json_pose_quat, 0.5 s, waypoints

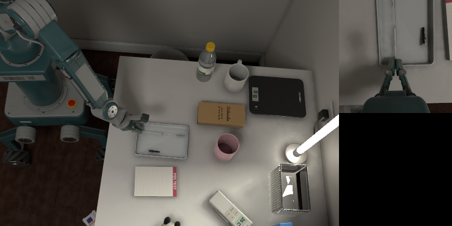R 465 -328 31, 50 -6 -86, -11 -99 0, 2. Base. Camera 526 -779 1239, 4 39 -92, 100 -4 3
{"arm": {"position": [0.465, -0.328, 0.031], "rotation": [0.015, 0.964, -0.052, 0.260], "gripper": 0.002}, "base": [0.000, 0.000, 0.000]}

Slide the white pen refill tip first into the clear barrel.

{"arm": {"position": [0.495, -0.331, 0.023], "rotation": [0.018, 0.954, -0.052, 0.296], "gripper": 0.000}}
